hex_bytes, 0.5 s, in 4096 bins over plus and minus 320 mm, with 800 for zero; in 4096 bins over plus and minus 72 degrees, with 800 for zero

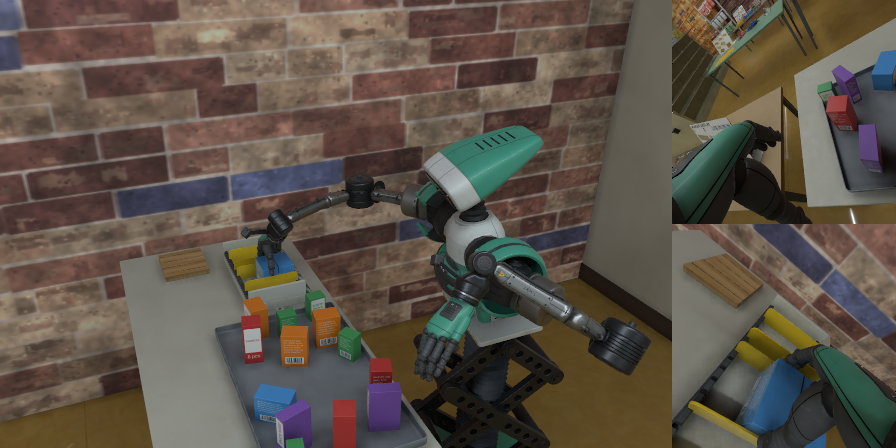R -227 996 1727, -3 100 0, -38 -1 93, 90, tips 16 -5 124, 24 101 125, 7 99 125, -10 43 56, -22 42 51. L 211 828 1038, 1 100 -1, 74 0 67, 96, tips 15 12 123, 21 -106 124, 4 -106 125, -13 -107 122, -28 -104 102. Base. Camera 1914, 0 44 90, 100 0 0

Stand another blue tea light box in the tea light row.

7EF7B872B8008007F90508007EA80180080E7FE80180D7FF8007FC808800800800800800800800800800000800800800800800800800800800800800800800800800800800800
